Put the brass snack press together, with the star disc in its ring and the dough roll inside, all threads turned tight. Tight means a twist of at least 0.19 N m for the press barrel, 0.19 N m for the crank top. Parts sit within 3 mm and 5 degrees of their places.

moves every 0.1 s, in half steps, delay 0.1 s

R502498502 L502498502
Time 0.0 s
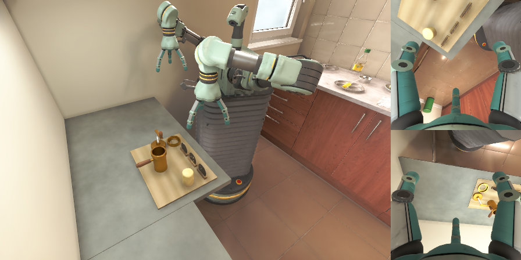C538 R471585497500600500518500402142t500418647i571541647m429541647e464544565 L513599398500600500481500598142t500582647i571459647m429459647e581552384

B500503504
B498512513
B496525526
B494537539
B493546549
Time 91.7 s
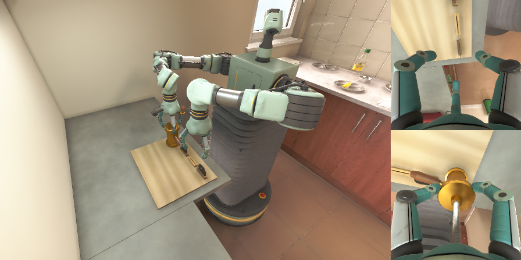C538 R475637434500600499484501599068t500459646i537521646m463521646e460579504 L507626385500600500558500581083t500550646i543475646m456476646e567559350

R502510502502650498500
R502512502500650498500
R504512502500650498500
R504510502500650498500
R504510502500648498500i456478478e502550492
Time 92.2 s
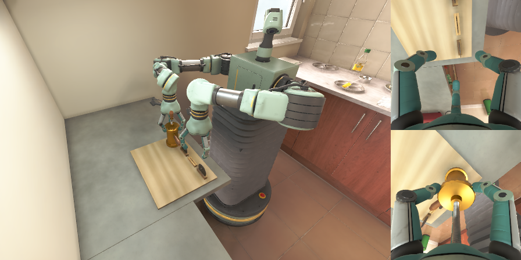C538 R475638434499600500587501549068t500459646i537521646m464521646e460589503 L507626385500600500558500581083t500550646i543475646m456476646e567558350

R502510502500648498500e504556490
R502512502500650500500
R502512502500650500500
R504512502500650500500
R504514502500646498500
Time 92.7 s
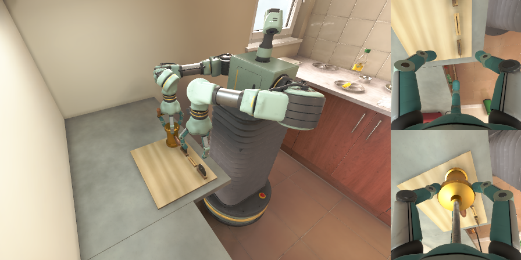C538 R475638435499600500589501455068t500459646i537521646m463521646e461596501 L507626385500600500558500581083t500550646i543475646m456476646e567558350

R504514502500640500500e506536494
R502514502500628500500e502516500
R502516502500616500500i458476478m542476478e500500502
R502516502500596500500e500502502
R502518502500580500500e502514500
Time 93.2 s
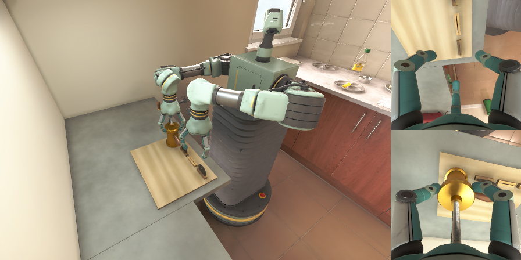C538 R475638435500600500508500400068t500459646i538520646m464521646e461599501 L507626385500600500558500581083t500550646i543475646m456476646e567558350

R502518502500562500500
R502518502500550500500
R504518502500536500500
R502518502500522500500
R502518502500514500500
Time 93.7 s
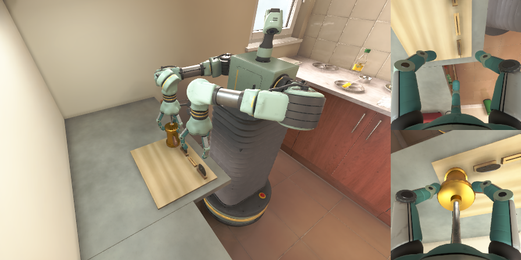C538 R475638435499600500474500403068t500459646i538519646m464522646e461600500 L507626385500600500558500581083t500550646i543475646m456476646e567559350

R502518502500510498500
R504518502500510498500
R502518502500510500500
hold
hold
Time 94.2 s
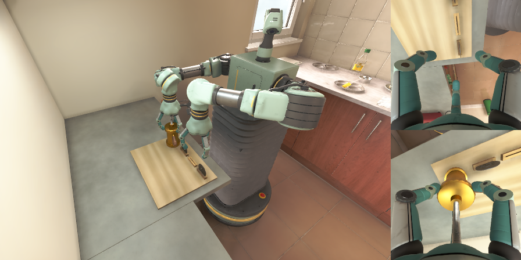C538 R475638435499600500469500405068t500459646i538519646m464522646e461601500 L507626385500600500558500581083t500550646i543475646m456476646e567559350

hold
R502514502t500521494i472485490m527484490
R502510502t500504499i495497499m505497499
R504506502t500499500i501500500m499500500
R504498502t500498500i501501500m498501500
R504480502500500498500t500497500i502502500m498501500
R502456502500498498500t500495500i504503500m495503500
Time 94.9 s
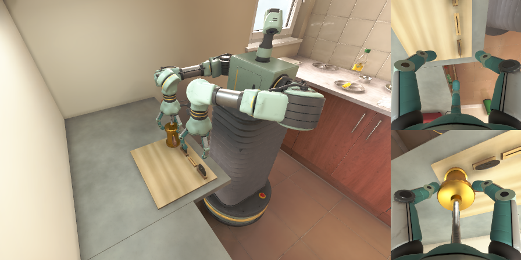C538 R475637435500600500468500405074t500455646i541521646m461523646e461600500 L506626385500600500558500581083t500550646i543475646m456476646e567559350

R502418502500492500500t500487500i511508500m487507500
R502384502500490500500t500488501i509507501m489506501e496400492 Le496500502
R504360502500486500500m493503500
R502350504500486500500
R500348512500486500500i500501500
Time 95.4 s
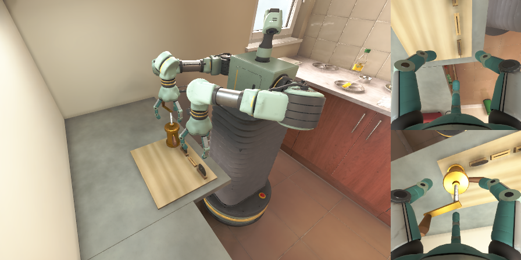C538 R475614435500600500476500403100t500442647i550528647m450529646e461580499 L507626385500600500558500581083t500550646i543475646m456476646e567558350

R493356528500488500500
R482390565500488500500e510404562
R473430603500486500500e503436602
R468466621500486500500
R468484615500486500500
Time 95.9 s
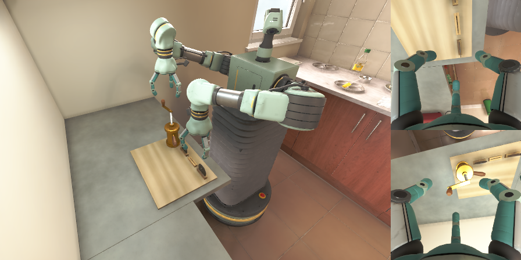C538 R472593446500600500485500401100t500442647i550529647m450529646e463563508 L507626385500600500558500581083t500550646i543475646m456476646e567558350

R475492589500490500500
R484496562500492500500
R493496532
hold
R502498504
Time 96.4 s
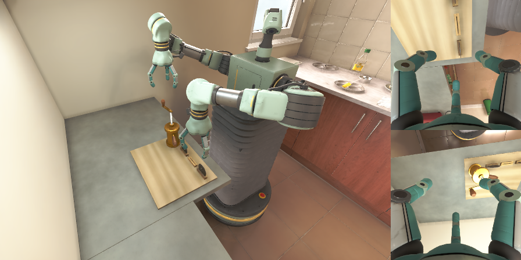C538 R467592462500600500491500400100t500442647i550529647m450529646e463561527 L507626385500600500558500581083t500550646i543475646m456476646e567558350

hold
hold
hold
hold
hold
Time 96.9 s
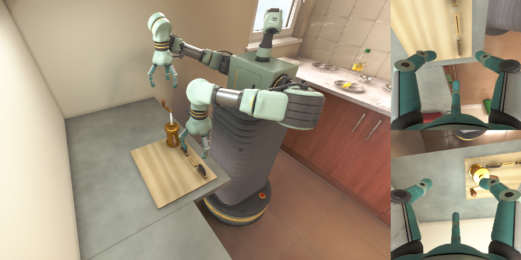C538 R467592462500600500491500400100t500442647i550529647m450529646e463561527 L507626385500600500558500581083t500550646i543475646m456476646e567558350

hold
hold
hold
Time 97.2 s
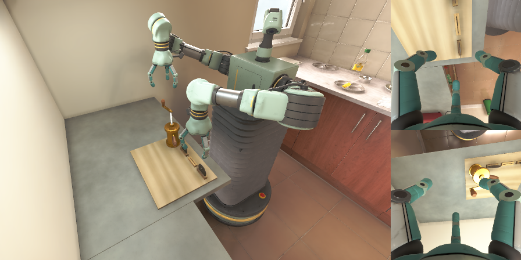C538 R467592462500600500491500400100t500442647i550529647m450529646e463561527 L507626385500600500558500581083t500550646i543475646m456476646e567558350

hold
hold
hold
hold
hold
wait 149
done
